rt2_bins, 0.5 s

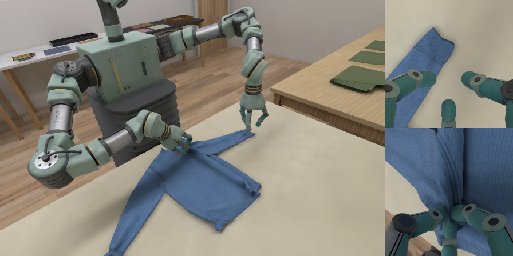R 376 21 34, 0 60 -80, -50 -69 -52, 3, tips 0 -8 147, 9 6 147, -8 6 148. L 517 258 81, 3 3 -100, 65 76 4, 35, tips 0 26 147, 22 -13 147, -22 -13 146. Base. Camera 899 -369 601, -62 51 -59, 68 73 -8

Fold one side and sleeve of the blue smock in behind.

0 128 128 128 128 128 128 207 128 128 128 128 128 128 128 128 128 110 144 109 123 132 178 191 128 128 128 128 128 128 128 128 128 128 128 128
